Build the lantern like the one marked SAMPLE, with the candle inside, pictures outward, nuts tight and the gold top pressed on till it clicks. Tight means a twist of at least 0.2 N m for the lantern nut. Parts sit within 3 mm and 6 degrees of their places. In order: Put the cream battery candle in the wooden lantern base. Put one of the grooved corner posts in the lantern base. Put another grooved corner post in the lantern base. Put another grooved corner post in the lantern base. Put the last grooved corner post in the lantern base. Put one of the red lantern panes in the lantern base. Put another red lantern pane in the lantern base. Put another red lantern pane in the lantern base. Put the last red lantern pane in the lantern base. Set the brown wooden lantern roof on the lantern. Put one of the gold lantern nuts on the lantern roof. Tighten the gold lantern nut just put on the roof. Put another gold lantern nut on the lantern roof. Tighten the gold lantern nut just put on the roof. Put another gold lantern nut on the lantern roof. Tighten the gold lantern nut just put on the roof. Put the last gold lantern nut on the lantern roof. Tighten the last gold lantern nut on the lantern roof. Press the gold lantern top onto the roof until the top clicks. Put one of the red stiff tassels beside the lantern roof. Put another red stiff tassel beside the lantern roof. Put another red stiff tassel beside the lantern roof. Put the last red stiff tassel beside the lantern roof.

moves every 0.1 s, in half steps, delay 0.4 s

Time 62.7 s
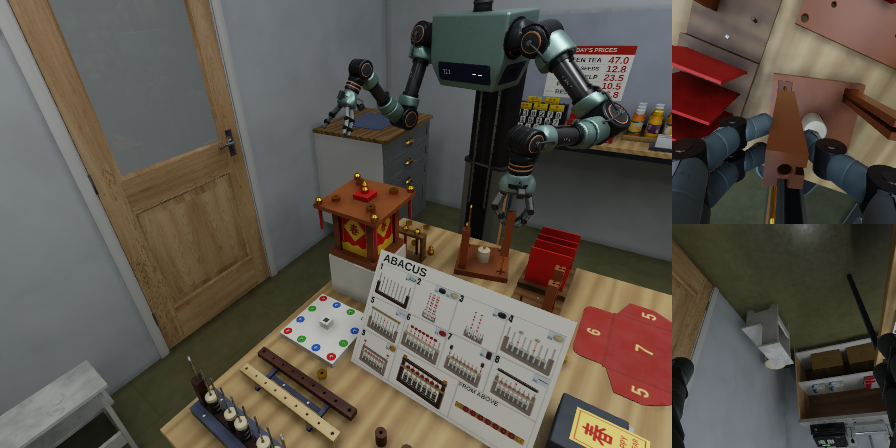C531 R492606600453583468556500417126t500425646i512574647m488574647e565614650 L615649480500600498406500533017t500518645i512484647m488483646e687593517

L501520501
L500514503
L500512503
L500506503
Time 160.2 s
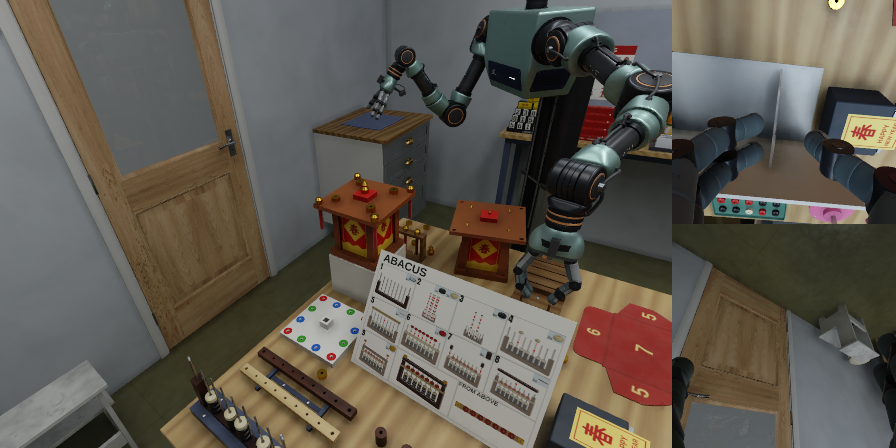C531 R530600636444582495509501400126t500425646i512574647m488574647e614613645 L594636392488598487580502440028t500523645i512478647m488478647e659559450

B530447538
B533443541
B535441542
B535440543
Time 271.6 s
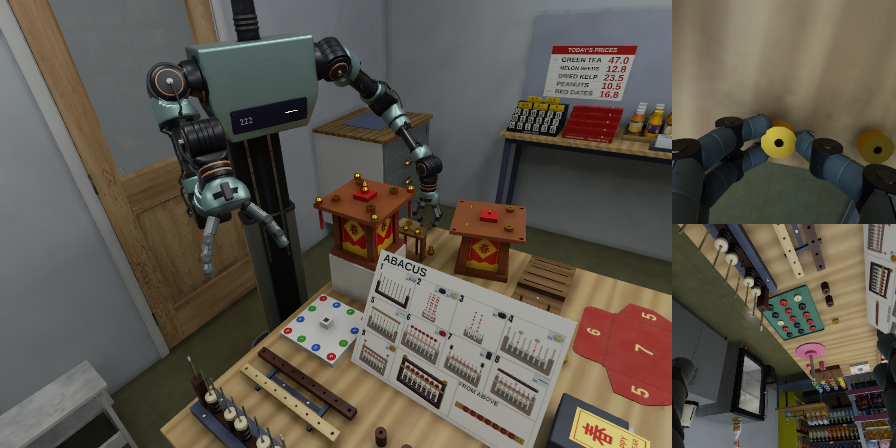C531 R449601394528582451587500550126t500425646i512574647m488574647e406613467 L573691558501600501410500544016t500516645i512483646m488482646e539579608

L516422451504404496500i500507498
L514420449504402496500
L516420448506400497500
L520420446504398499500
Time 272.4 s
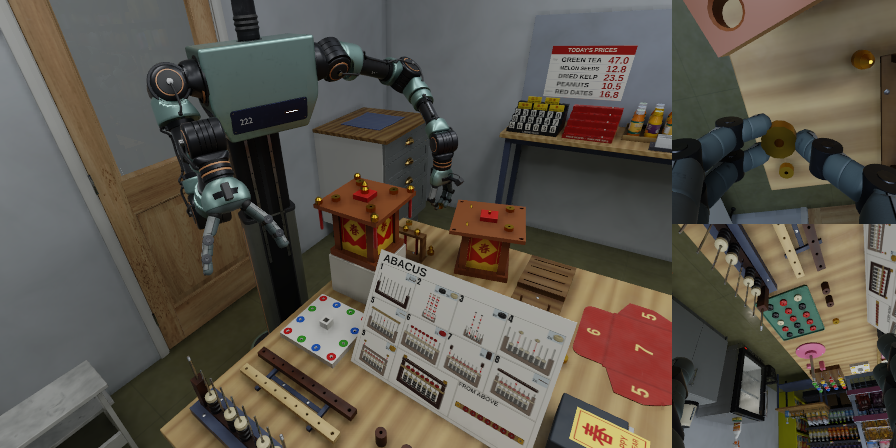C531 R449601394528583451587500550126t500425646i512574647m488574647e406613467 L580662540501600508426506433015t500515645i512483646m488483646e556563600

L558480448493436496500
L544496459496456496500
L527508473497474494500
L511510489499488496500
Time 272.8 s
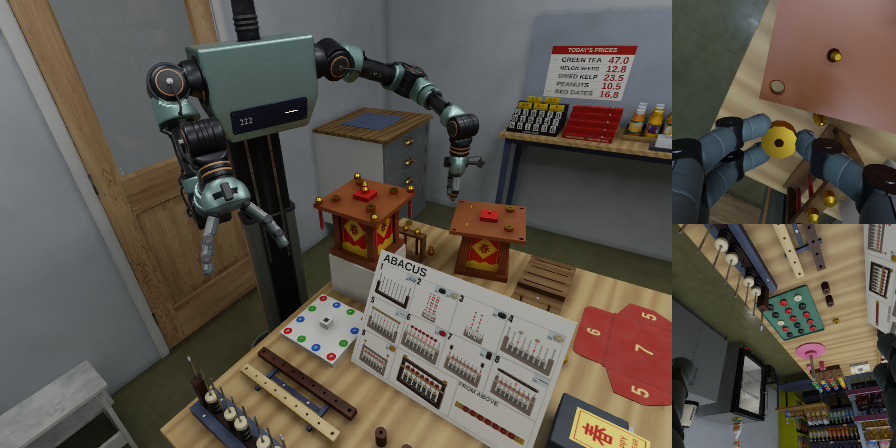C531 R449601394528583451587500550126t500425646i512574647m488574647e406613467 L591646526498600505495505400015t500515645i512483646m488483646e557573591

hold
L499498501
hold
hold
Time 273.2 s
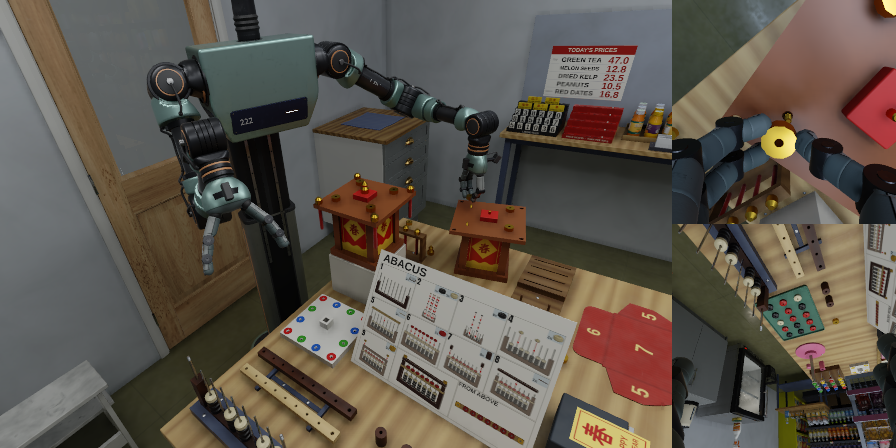C531 R450601394528583451587500550126t500425646i512574647m488574647e406613467 L599646518499600501522502403015t500515645i512483646m488483646e555582584

L497500500500498497500
L497504500501498496500
L496508501501500496500
L496508501
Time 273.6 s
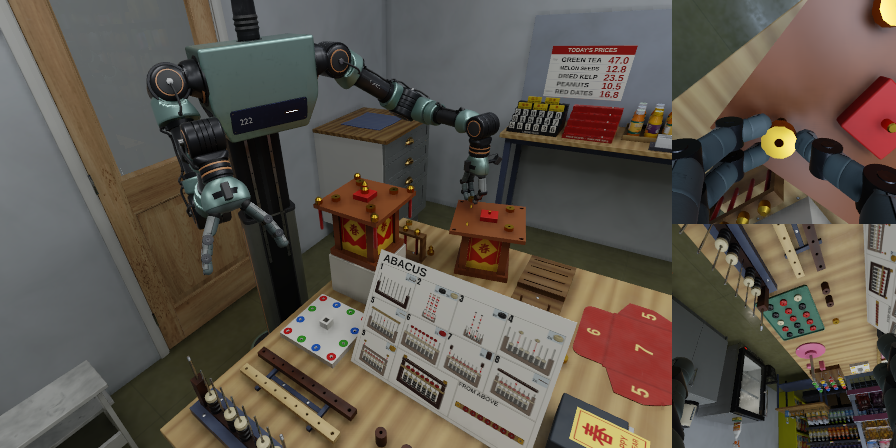C531 R449601394528582451587500550126t500425646i512574647m488574647e406613467 L600646518500600501524501403015t500515645i512483646m488483646e555584582

L496506501501500499500
L497506500
L497506500
L499506501
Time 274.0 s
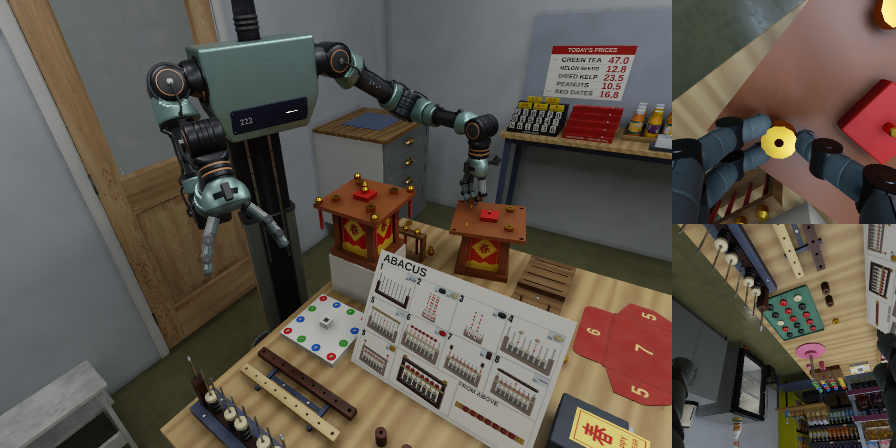C531 R449601394528583451587500550126t500425646i512574647m488574647e406613467 L600648518502600502525501403015t500515645i512483646m488483646e554585582

L499504501
L497504503
L497502503
hold
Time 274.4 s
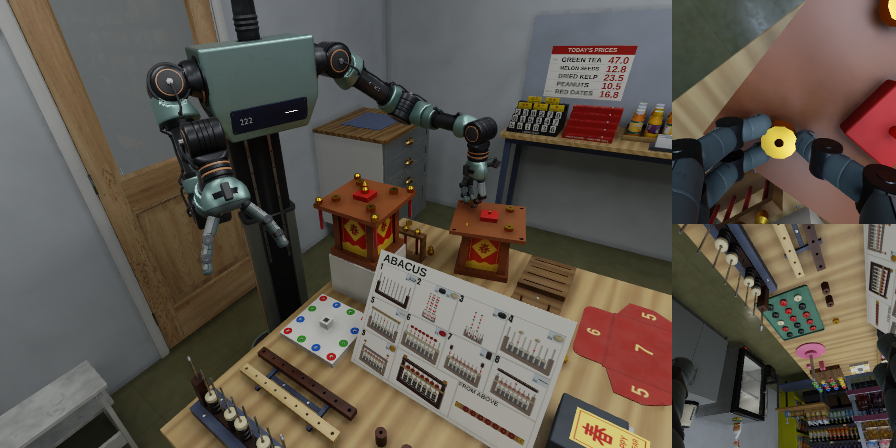C531 R449601394528583451587500550126t500425646i512574647m488574647e406613467 L600650518502600503525502403015t500515645i512483646m488483646e553587581

hold
L497500503497546503500i500508497m500508498
L496496504496594504500t500489496i500509497m500509498
L496496504497620503500
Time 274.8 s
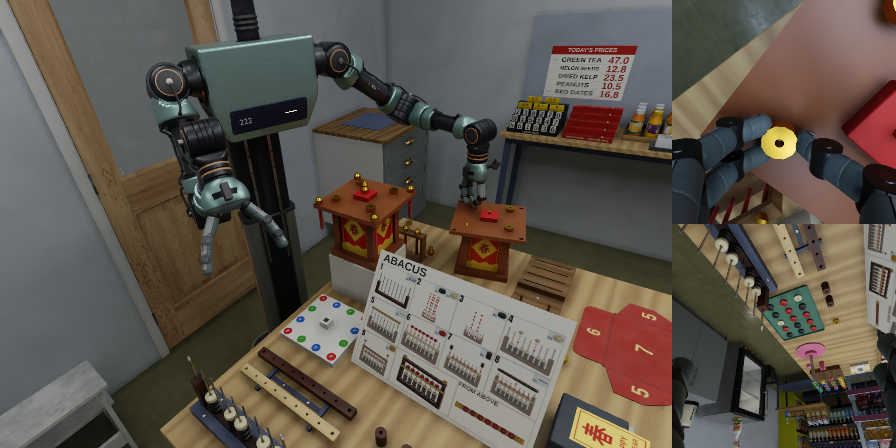C531 R449601394528582451587500550126t500425646i512574647m488574647e406613467 L600651517502600502525502403015t500515645i512483646m488483646e553587581

L496498504499620501500t500488495m500509497
L496498504500624500500
L496498504500624500500
L496498504500622500500
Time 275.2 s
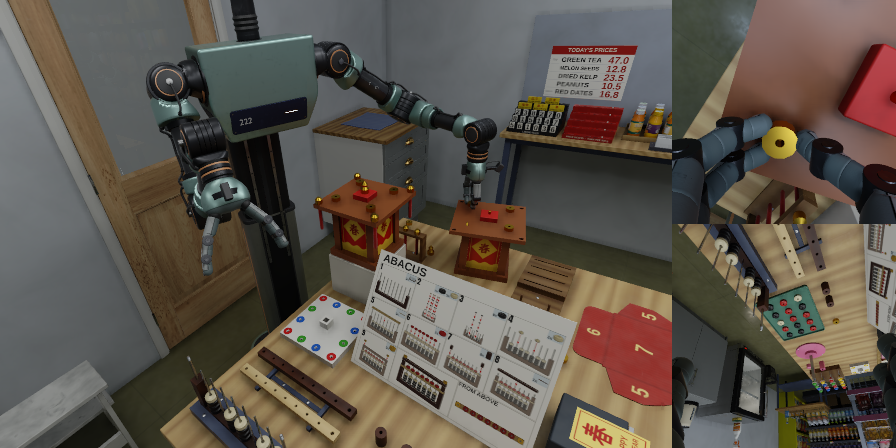C531 R449601394528583451587500550126t500425646i512574647m488574647e406613467 L600651518501600500483500401015t500516645i512484646m488484646e553586582

L497498506500618500500
L497498506501618499500
L497498506501616499500
L499498507500618500500
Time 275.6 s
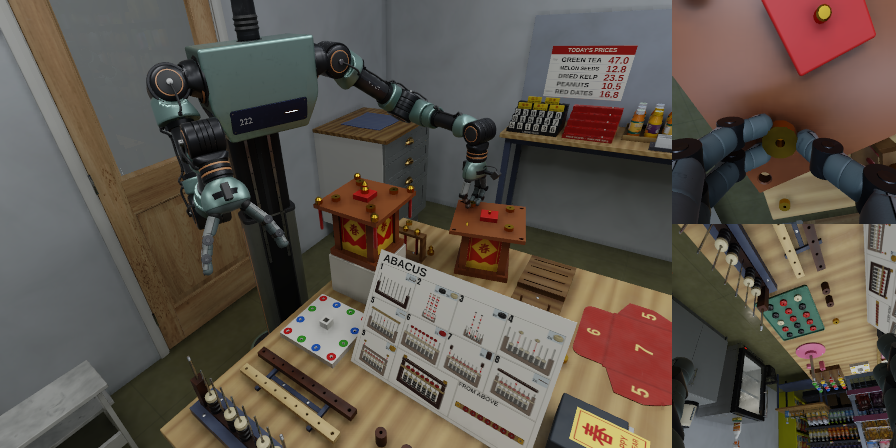C531 R449601394528583451587500550126t500425646i512574647m488574647e406613467 L599651518500600500413500450015t500516645i512484646m488484646e553585583

L500498506501616501500
L500498506501616501500
L500498506500618500500
L501498504500616500500
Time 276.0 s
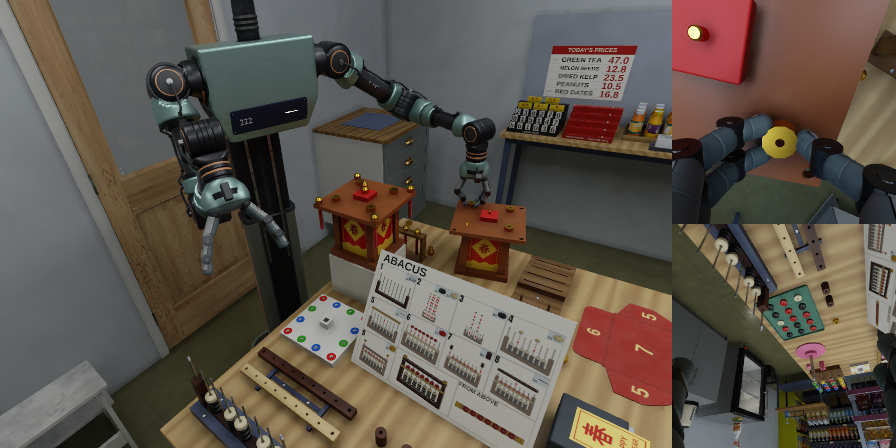C531 R449601394528583451587500550126t500425646i512574647m488574647e406613467 L599651519501600500410501543015t500516645i512484646m488484646e553584584

L501498504501618499500
L500498503501618499500
L501498501500616500500
L501498501500616500500
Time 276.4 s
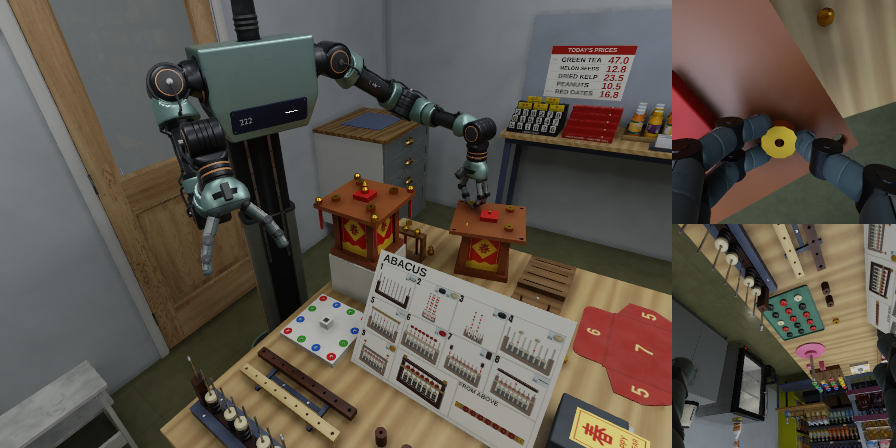C531 R449601394528583451587500550126t500425646i512574647m488574647e406613467 L600651519500600500461500592015t500515645i512483646m488484646e554584584

L501498501500616500500
L500498500501616499500
L500498500501616499500
L499498499501618499500
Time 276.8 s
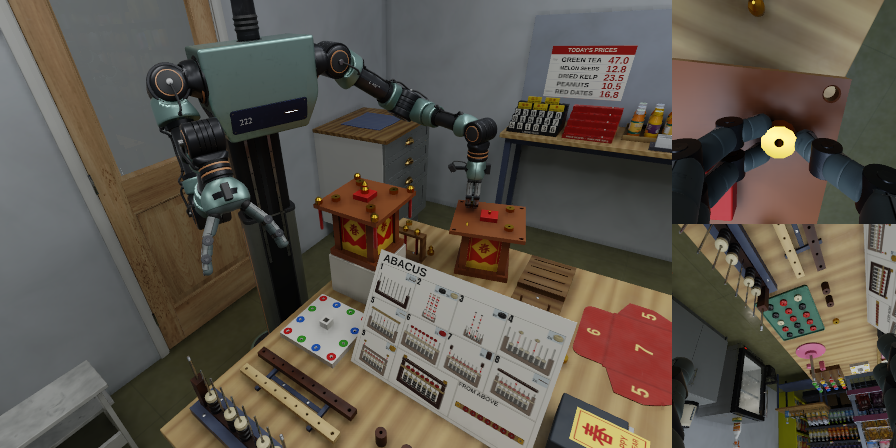C531 R449601394528583451587500550126t500425646i512574647m488574647e406613467 L600651519500600500553500585015t500515645i512483646m488483646e554584584

L499498499500616500500
L497498500500618500500t500492497i500507498m500507498
L497498500500616500500t500497499i500502499m500502499
L497498500501612499500t500501500i500499500m500499500
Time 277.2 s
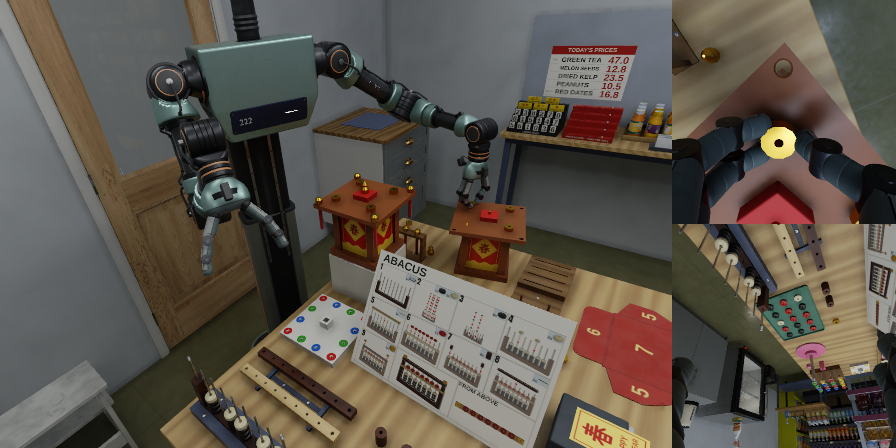C531 R449601394528583451587500550126t500425646i512574647m488574647e406613467 L601651519500600500596500528015t500515645i512483646m488483646e554585583

L497498500500574497500t500502500i500498500m500498500
L497498503499530499500t500503500i500497500m500497500
Lt500504500i500496500m500496500
L499498501500500500500t500508500i500495500m500494500
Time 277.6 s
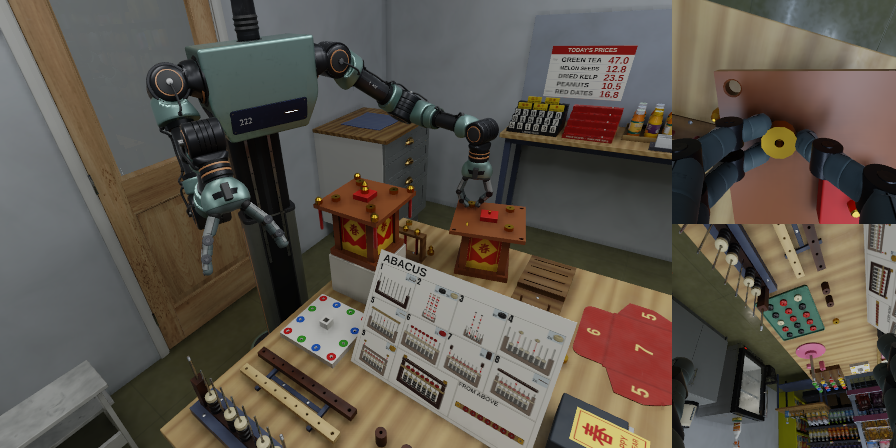C531 R449601394528583451587500550126t500425646i512574647m488574647e406613467 L601651518500600500579500439017t500516645i512482646m488482646e553586582

Lt500506500m500496500
L496496499m500498500
hold
hold
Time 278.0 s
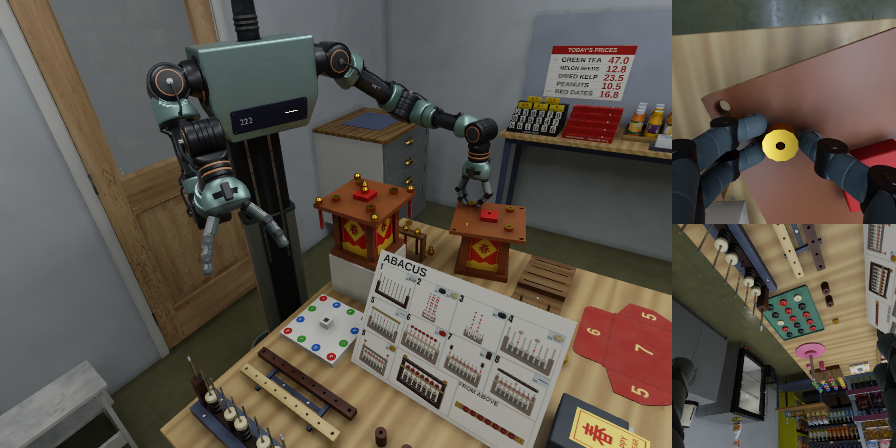C531 R449601394528582451587500550126t500425646i512574647m488574647e406613467 L601651518500600500570500429024t500520645i512479646m488479646e553586583

hold
L496498501
hold
hold
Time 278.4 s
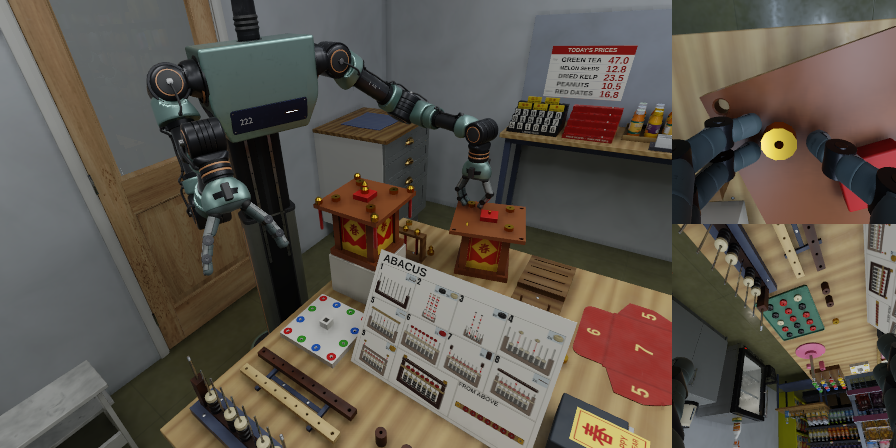C531 R449601394528583451587500550126t500425646i512574647m488574647e406613467 L601651518500600500570500429032t500525645i512476646m488476647e553586582

L496496499
hold
L496496501500480500500
L499498504500436500500
L499498504500400500500
L499496504500386500500
L497496503500384500500
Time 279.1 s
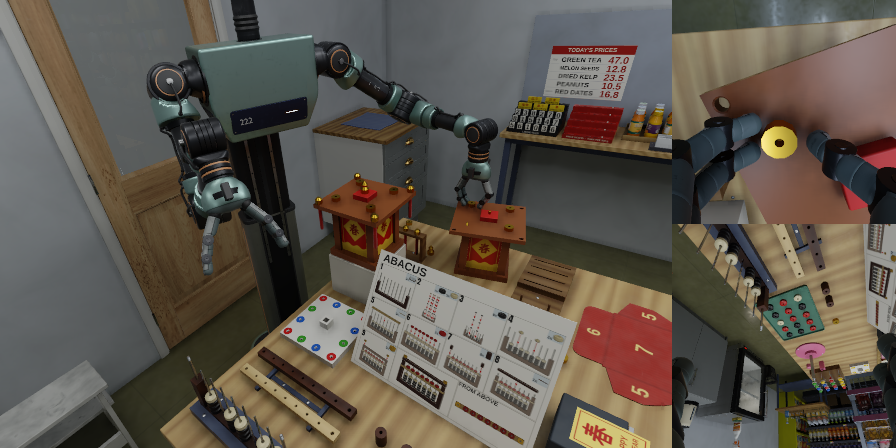C531 R449601394528583451587500550126t500425646i512574647m488574647e406613467 L600651518500600500570500429032t500525645i512476646m488476647e553586582

L496498504500386500500
L496498504499384499500
L496496504499384499500
L496496504500384500500
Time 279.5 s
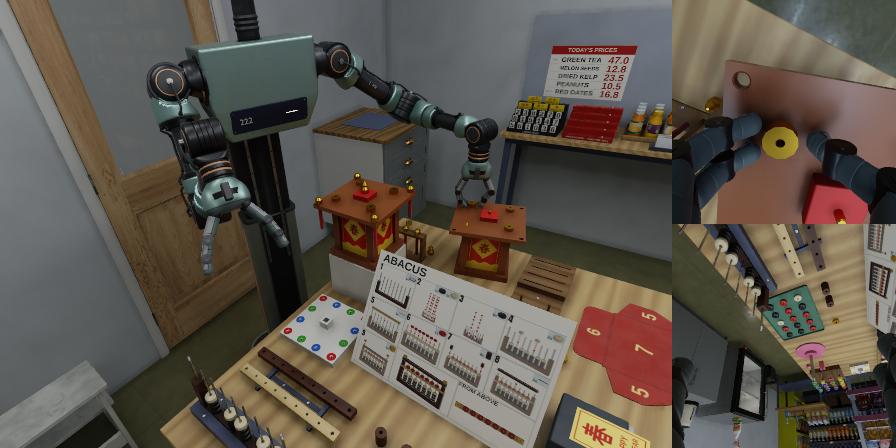C531 R449601394528583451587500550126t500425646i512574647m488574647e406613467 L601651518500600500598500482032t500525645i512476646m488476647e553586582

L496498504500386500500
L494498503500384500500
L494496503500386500500
L493496501500384500500
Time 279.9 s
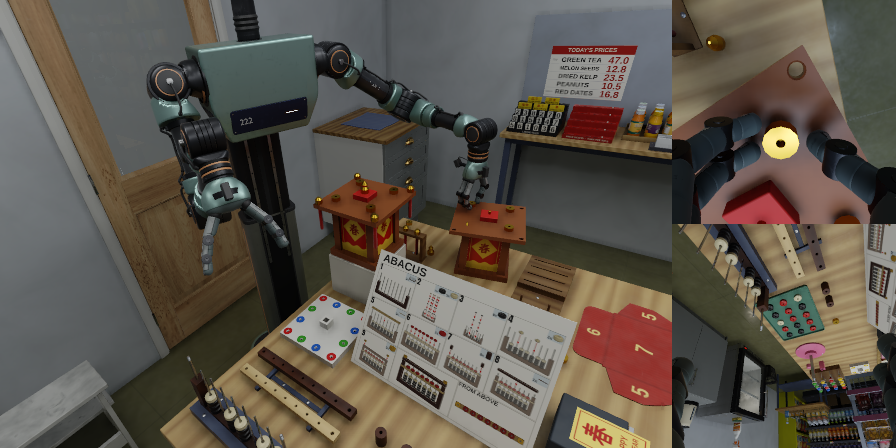C531 R449601394528583451587500550126t500425646i512574647m488574647e406613467 L600651519500600500579500561032t500525645i512476646m488476647e553585583

L494498500500384500500
L494498500500384500500
L494496500499384499500
L494496500499386499500
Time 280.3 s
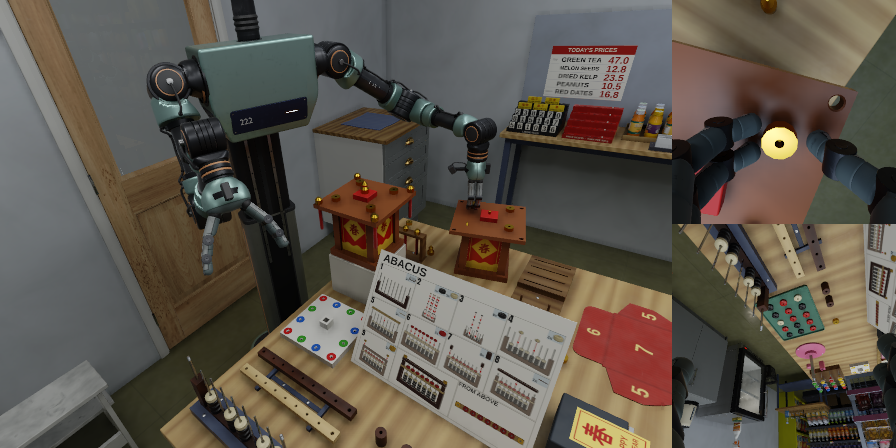C531 R449601394528583451587500550126t500425646i512574647m488574647e406613467 L600651519500600500509500600032t500525645i512476646m488476647e554585584

L496498499500386500500
L496498499500384500500
L497498497500384500500
L499496499499386499500
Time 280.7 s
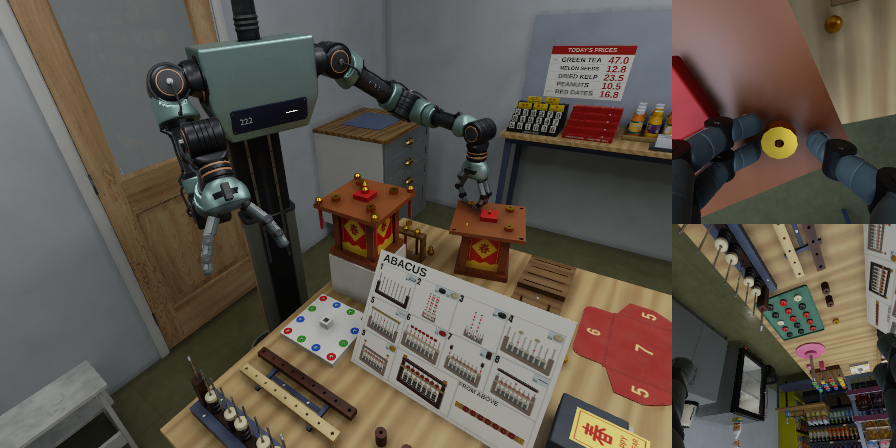C531 R449601394528583451587500550126t500425646i512574647m488574647e406613467 L599651519500600500425500566032t500525645i512476646m488476647e553584584

L499496499499384499500
L497498500500384500500
L497498500500386500500
L499496499500386500500
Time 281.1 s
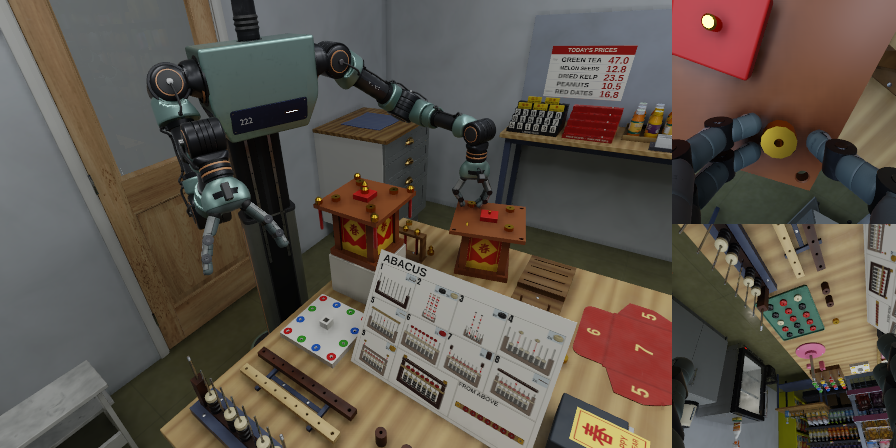C531 R449601394528583451587500550126t500425646i512574647m488574647e406613467 L599651518500600500400500500032t500525645i512476646m488476647e553585583

L500496500500384500500
L500498500500386500500t500495500i500506500m500507500
L500498500499384499500i500509500m500510500
L499496501499406499500t500495500i500504500m500505500
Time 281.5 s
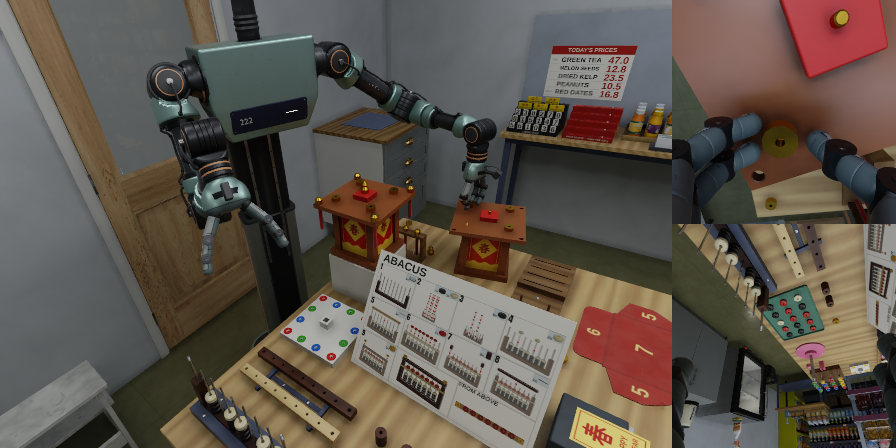C531 R449601394528583451587500550126t500425646i512574647m488574647e406613467 L599651518500600500441500419032t500525645i512476646m488476647e553586583

L497496503500446500500t500495500i500504500m500505500
Lt500495500i500500501m500499500
L497498500t500498499i500502500m500503499
Lt500495497i500505498m500506498
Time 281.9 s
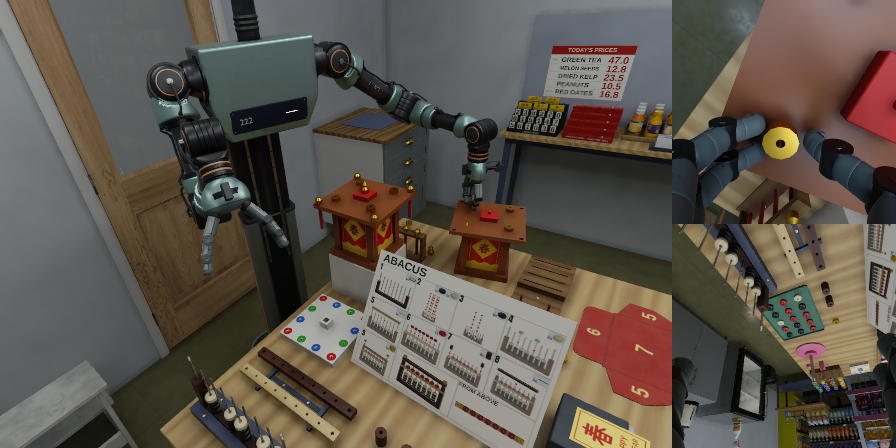C531 R449601394528583451587500550126t500425646i512574647m488574647e406613467 L600651518500600500518500402022t500521645i512482646m488482647e553586583

L496498501500522500500t500491496i500509497m500509497
L494496500500566500500i500509497
L494496500500600500500t500490496m500508497
L494496500500614500500i500508497m500508497
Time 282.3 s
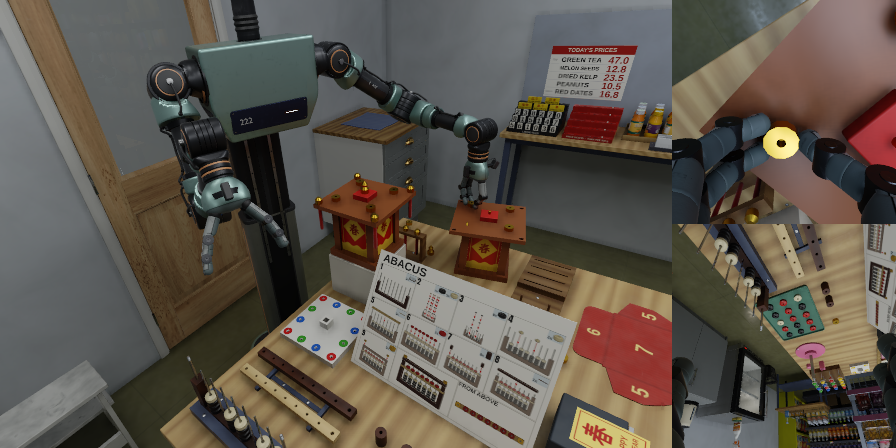C531 R449601394528583451587500550126t500425646i512574647m488574647e406613467 L600651518500600500532500405018t500518645i512482647m488483647e553586582

L493496501500614500500m500509497
L493496501500614500500t500490496
L494496503500618500500i500509497
L494496503500616500500
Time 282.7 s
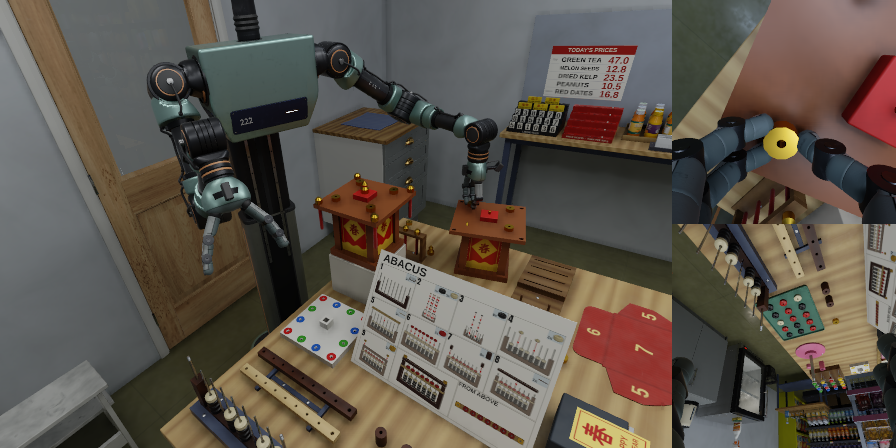C531 R449601394528583451587500550126t500425646i512574647m488574647e406613467 L600651518500600500482500402015t500517644i512484646m488485646e553586582

L494496503500616500500
L496496504500616500500
L496496504500616500500
L496496504500616500500
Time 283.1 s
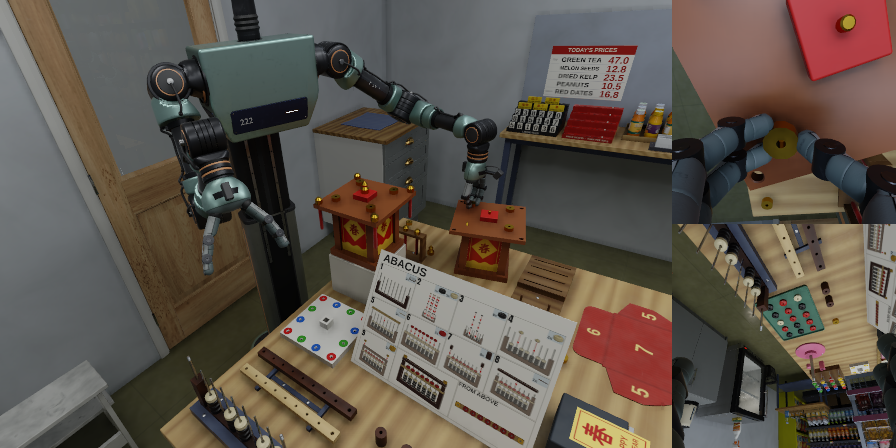C531 R450601394528583451587500550126t500425646i512574647m488574647e406613467 L599651518500600500415500447015t500516644i512485646m488485646e553586583

L497496506500614500500
L497496506500614500500
L499496504500616500500
L499496504500616500500
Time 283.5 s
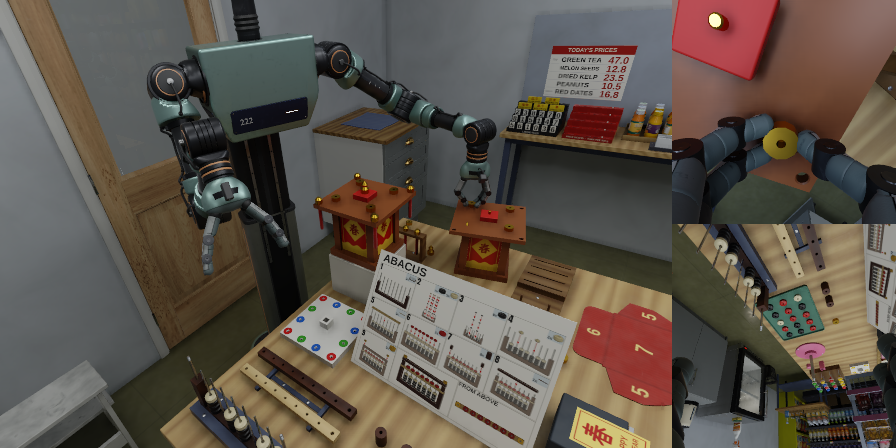C531 R449601394528583451587500550126t500425646i512574647m488574647e406613467 L599651518500600500404500527015t500516644i512485646m488485646e553585584

L499496504500618500500
L500496503500616500500
L500496503501614499500
L499496501501616499500
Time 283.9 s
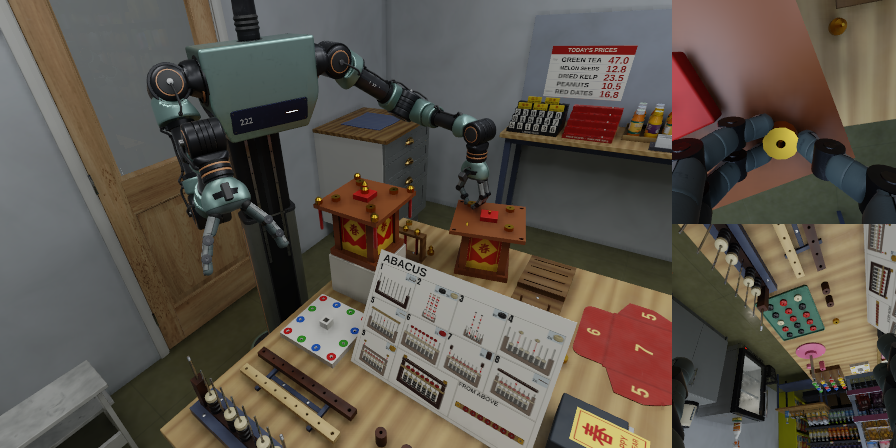C531 R449601394528583451587500550126t500425646i512574647m488574647e406613467 L600651519500600500445500584015t500516644i512485646m488485646e553585584

L499496501501616499500
L500496500500618500500
L500496500500616500500
L500496500500614500500
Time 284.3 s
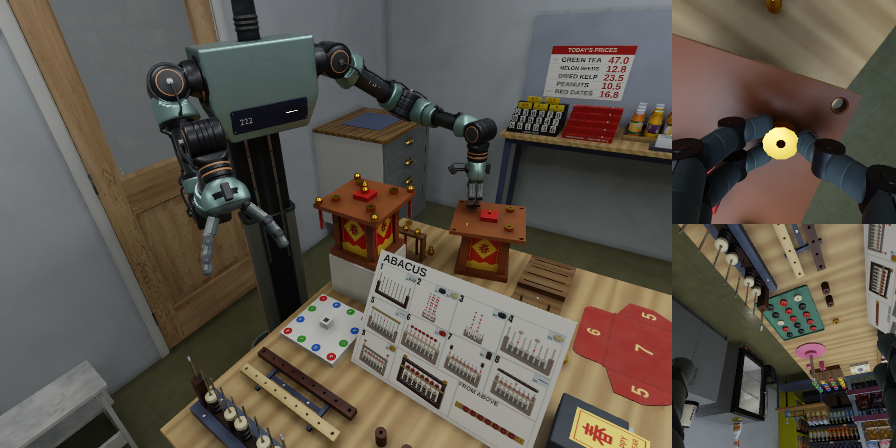C531 R449601394528583451587500550126t500425646i512574647m488574647e406613467 L600651519500600500535500594015t500516644i512485646m488485646e553585584

L499496499501614499500
L499496499501616499500
L497496500500616500500t500495498i500505498m500505498
L497496500500616500500t500499500i500501500m500501500
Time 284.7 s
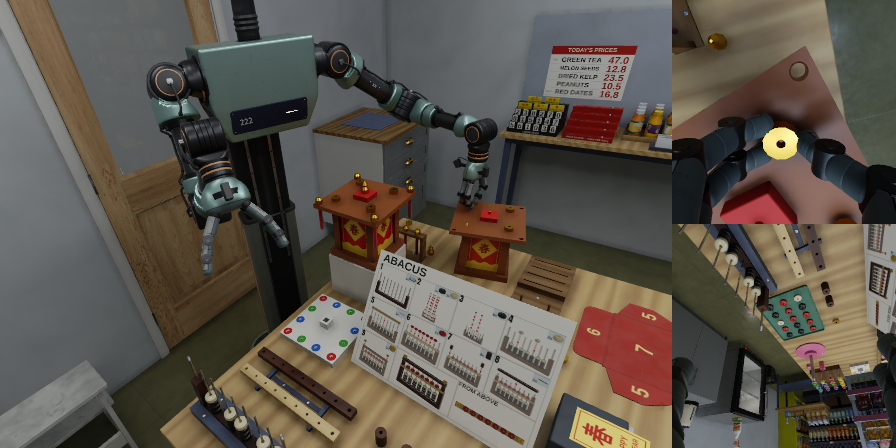C531 R449601394528583451587500550126t500425646i512574647m488574647e406613467 L600651519500600500589500545015t500516644i512485646m488485646e553585583

L497496500499594499500t500501500i500499500m500499500
L497496500499550499500t500502500i500497500m500497500
Lt500504500i500496500m500496500
L497498500500502500500t500506500i500494500m500494500
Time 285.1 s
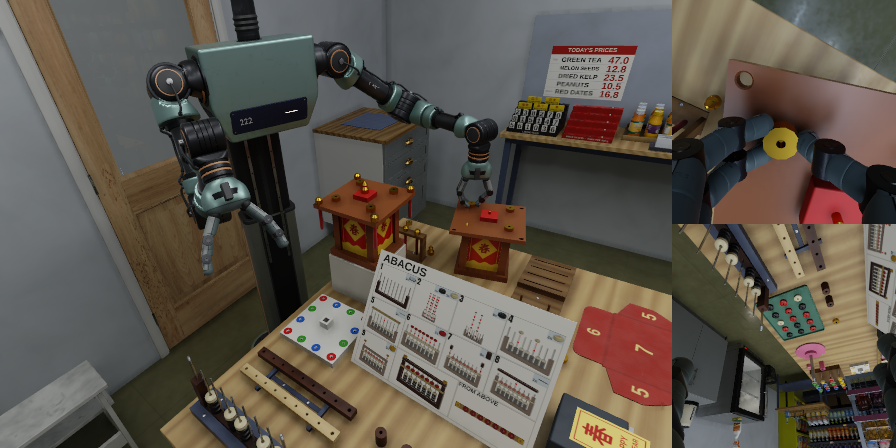C531 R449601394528583451587500550126t500425646i512574647m488574647e406613467 L600651518500600500594500465015t500517644i512485646m488485646e553586582

Lm500494500
Lm500496500
L496498501500478500500t500502501i500498500
L497496503500436500500
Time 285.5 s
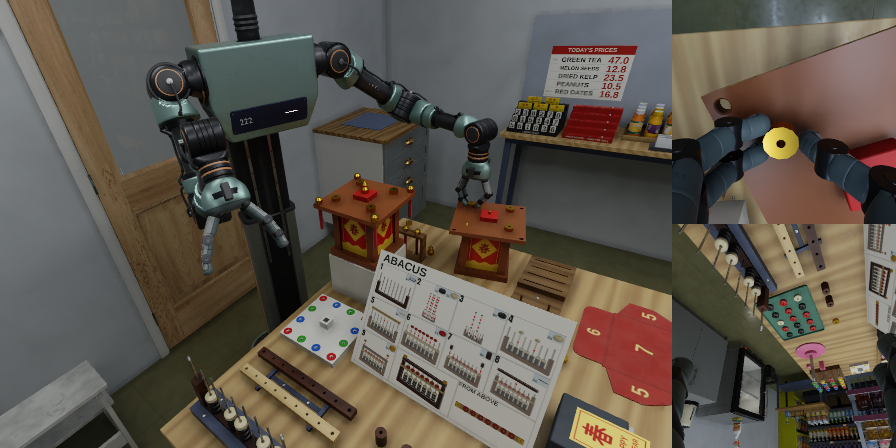C531 R449601394528582451587500550126t500425646i512574647m488574647e406613467 L600651518500600500570500429021t500519645i512482646m488481647e553586582

L497496503500400500500
L499498504500386500500
L499498504500384500500
L497498506500384500500
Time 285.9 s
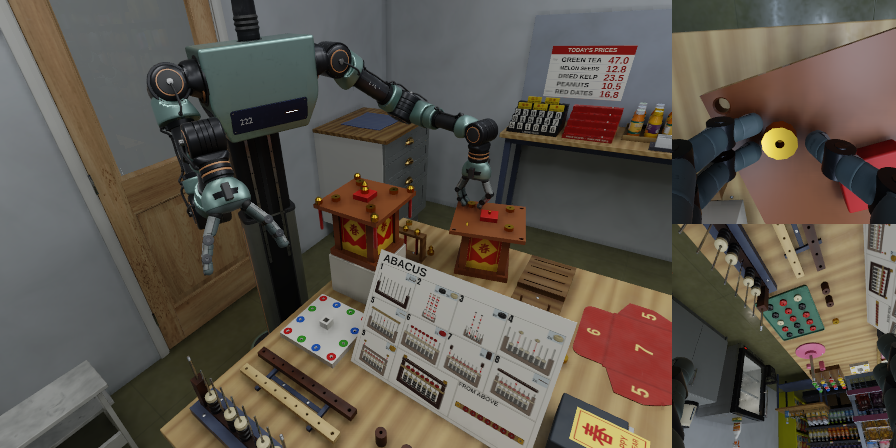C531 R449601394528583451587500550126t500425646i512574647m488574647e406613467 L600651518500600500578500437031t500525645i512477646m488476647e553586582

L496496504500382500500
L496496504500384500500
L494496503500384500500
L494498503500386500500
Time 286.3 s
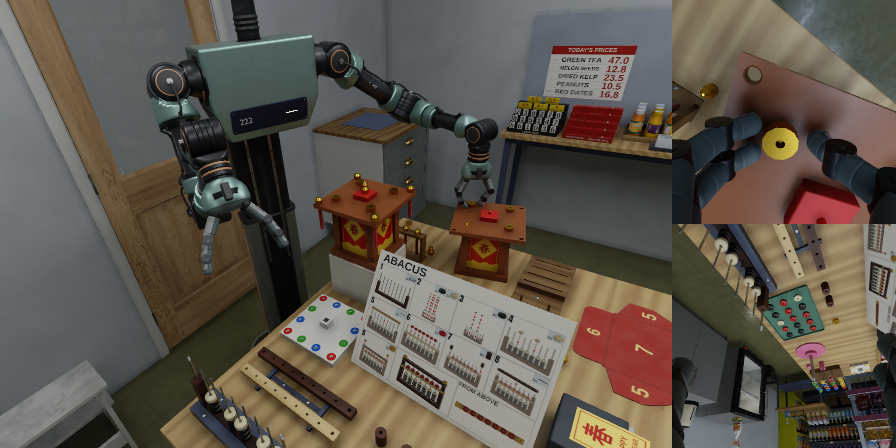C531 R449601394528583451587500550126t500425646i512574647m488574647e406613467 L601651518500600500600500501032t500525646i512476646m488476647e553586582

L494498503500386500500
L494498503500384500500
L494496500500384500500
L494496500500382500500
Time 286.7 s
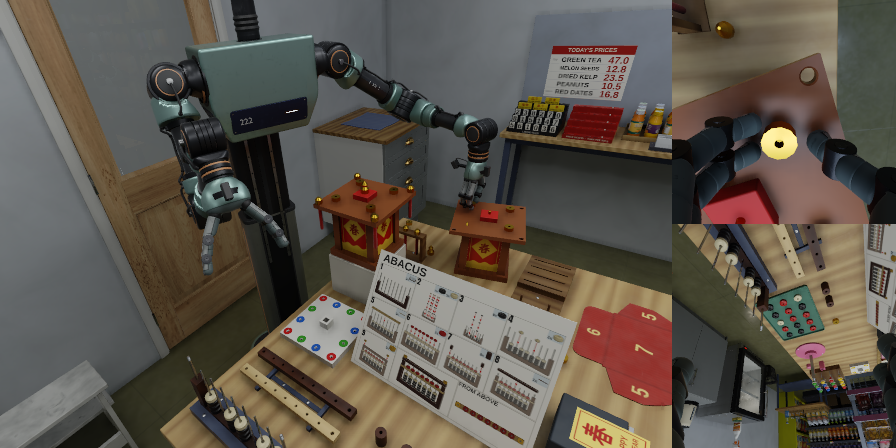C531 R449601394528583451587500550126t500425646i512574647m488574647e406613467 L600651519500600500565500576032t500525646i512476646m488476647e553585583

L494496500500384500500
L494498500500384500500
L494498500500386500500
L496498499500386500500
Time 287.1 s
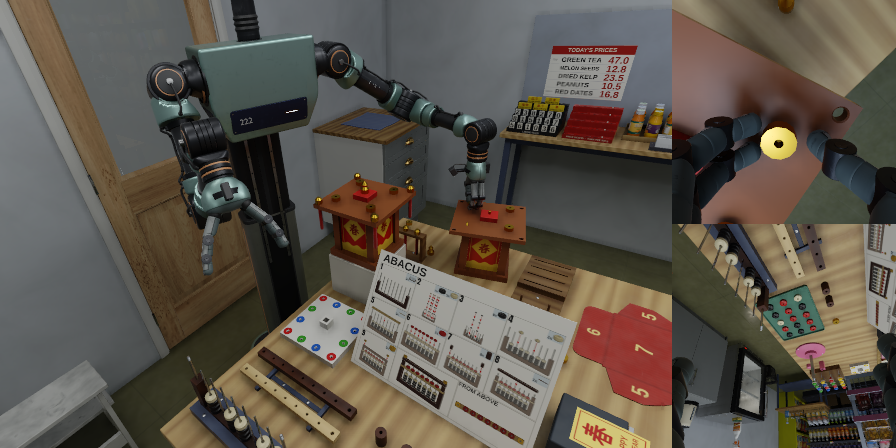C531 R449601394528583451587500550126t500425646i512574647m488574647e406613467 L600651519500600500489500599032t500525646i512476646m488476647e553585584

L496496499500384500500
L497496497501384499500
L497498497501386499500
L499498499499384499500
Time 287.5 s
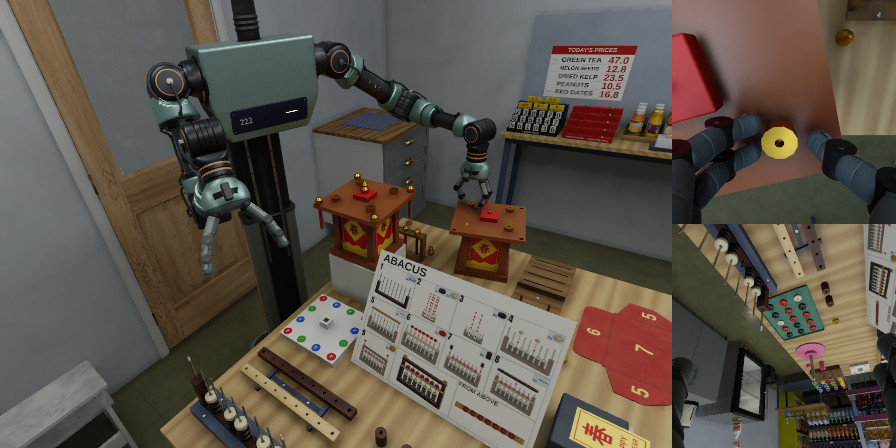C531 R449601394528583451587500550126t500425646i512574647m488574647e406613467 L599651519500600500413500550032t500525646i512476646m488476647e553585584

L497496500499384499500
L497496500500384500500
L499498499500384500500
L500498500500382500500
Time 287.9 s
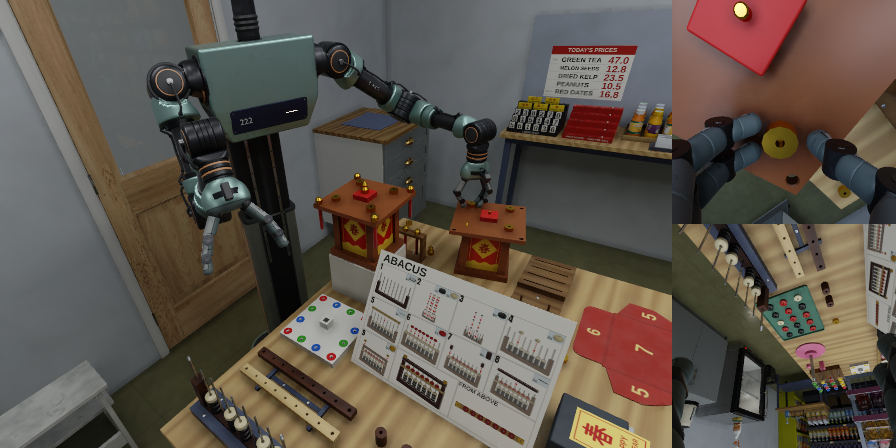C531 R449601394528583451587500550126t500425646i512574647m488574647e406613467 L599651518500600501402500479032t500525646i512476646m488476647e553586583

L500498500500386500500t500494500i500504500m500505500
L500496500500384500500
L499496501499406499500t500494500i500504500m500505500
L497498503500450500500t500494500i500504500m500505500
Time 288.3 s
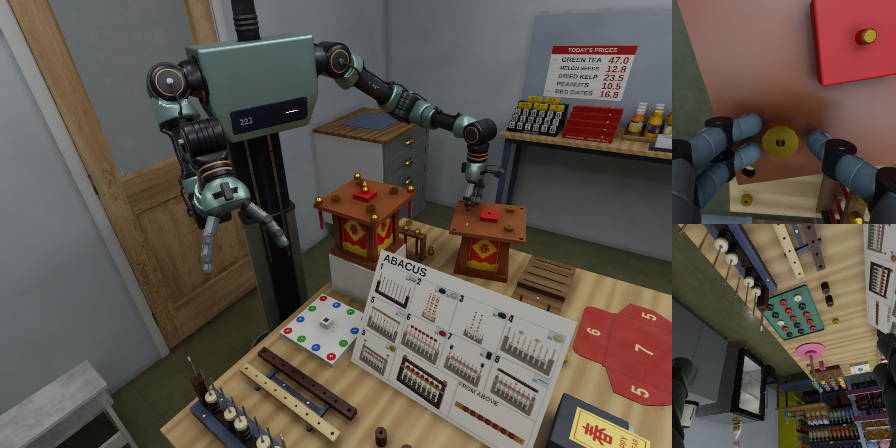C531 R449601394528582451587500550126t500425646i512574647m488574647e406613467 L599651518500600500450500413032t500525646i512476646m488476647e553586582

L497498503500484500500t500496500i500504500m500505500
Lt500499500i500504500
Lt500496498i500501499m500502499
Lt500491497i500504499m500505498
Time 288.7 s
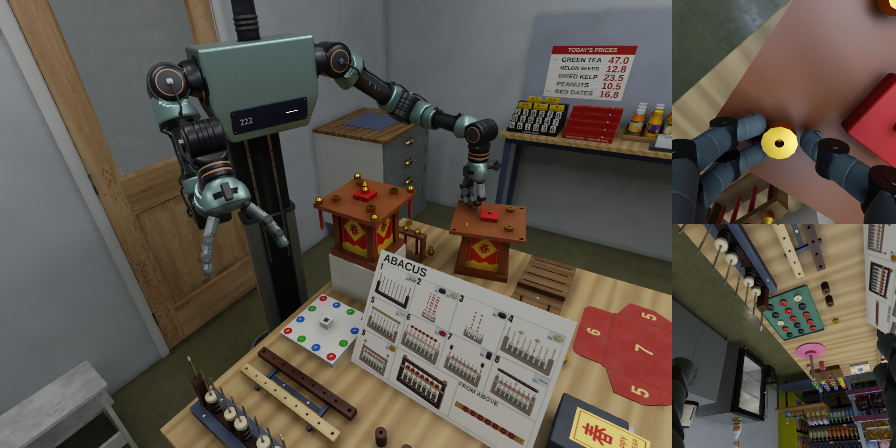C531 R449601394528583451587500550126t500425646i512574647m488574647e406613467 L600651518500600500525500403023t500520646i512480646m488480647e553586582

Lt500486494i500508497m500509496
L499498501t500486494i500509497
Li500510497m500510497
Lt500487495m500510497
hold
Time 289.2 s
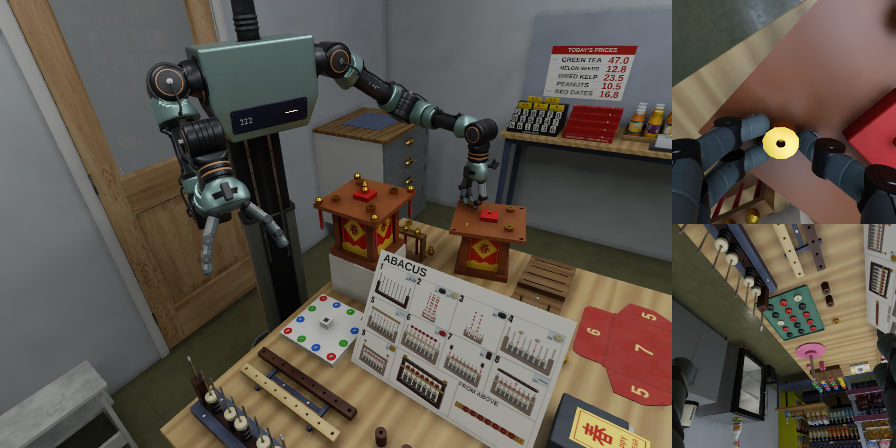C531 R449601394528583451587500550126t500425646i512574647m488574647e406613467 L600651518500600500532500405018t500517646i512482646m488483647e553586582

hold
L497496503500546500500
L496496501500592500500
L494498503500614500500
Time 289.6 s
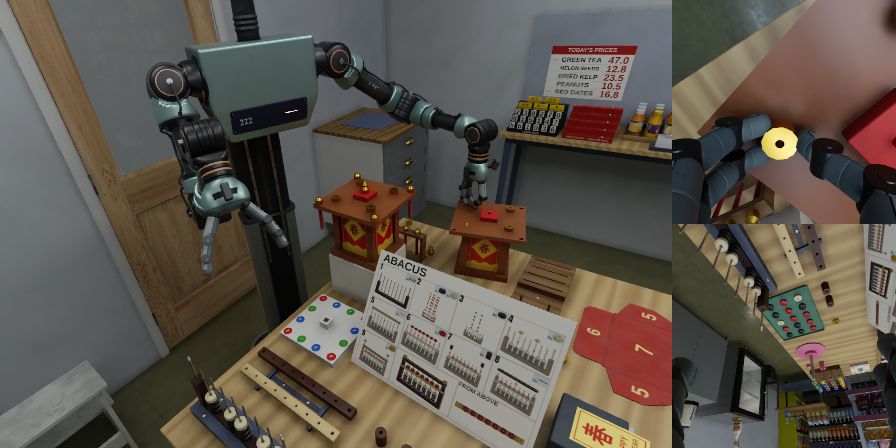C531 R449601394528583451587500550126t500425646i512574647m488574647e406613467 L600651518500600500532500405016t500516645i512483646m488484646e553586582

L494496503499614499500
L496496504499616499500
L496498504500616500500
L496496504501616499500
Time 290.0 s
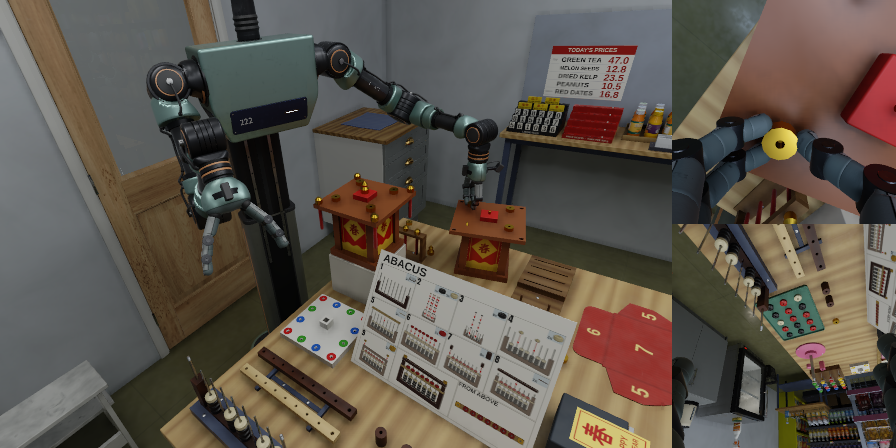C531 R449601394528583451587500550126t500425646i512574647m488574647e406613467 L600651518500600500480500402015t500516645i512484646m488484646e553586582

L497496506501616499500
L497498506500614500500
L497498506500614500500
L499496504500616500500
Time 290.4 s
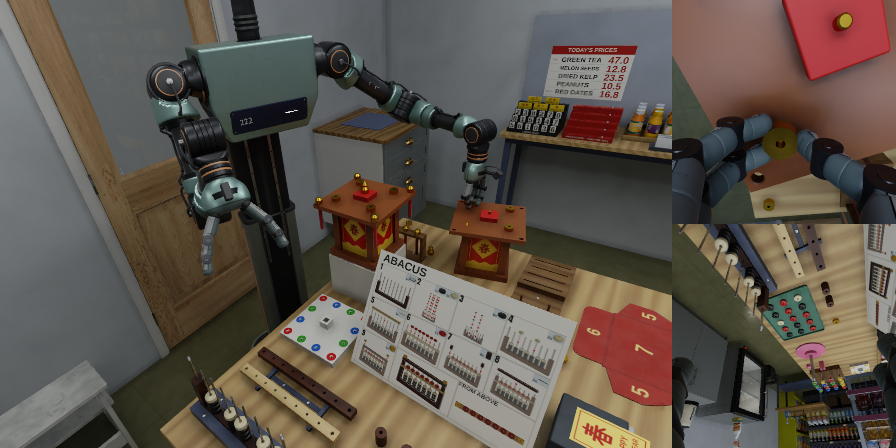C531 R449601394528583451587500550126t500425646i512574647m488574647e406613467 L599651518500600500420500440015t500516645i512484646m488484646e553586583

L500496506500618500500
L500498506500618500500t500489496i500507497m500507497
L500498506500614500500t500488495i500508497m500508497
L500496503500616500500t500487495i500509497
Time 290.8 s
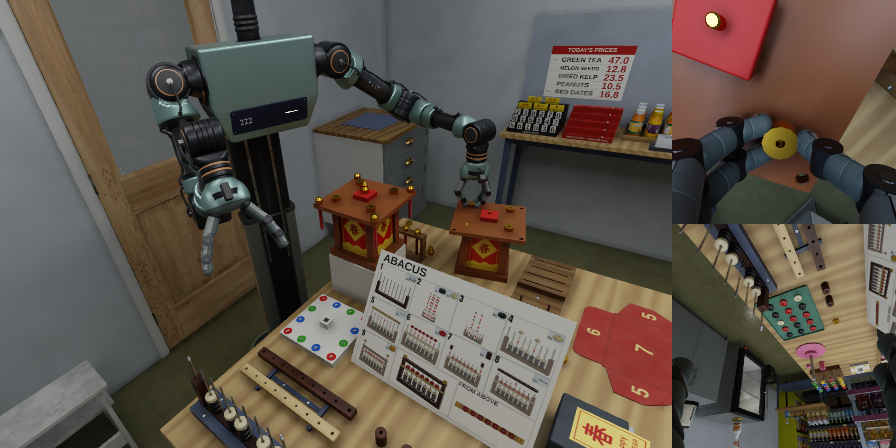C531 R449601394528583451587500550126t500425646i512574647m488574647e406613467 L599651519500600500404500528015t500516645i512483646m488484646e553585584

L500496503500616500500t500488495m500509497
L500498503500614500500
L501496501500616500500t500492497i500507498m500506498
L500496500501616499500
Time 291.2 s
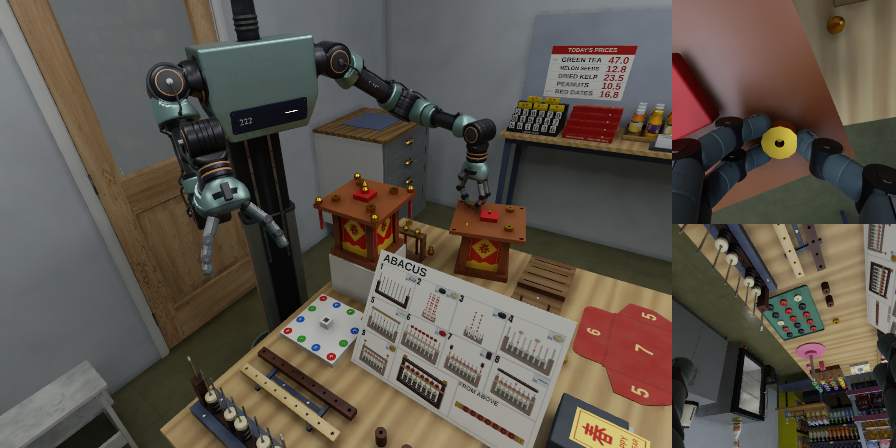C531 R449601394528583451587500550126t500425646i512574647m488574647e406613467 L600651519500600500457500590015t500515645i512483646m488484646e553585584

L500498500501614499500t500490496i500509497m500508497
L500498500500614500500t500492497i500508497m500507498
L499498501500616500500i500507497m500506498
L499498501500618500500
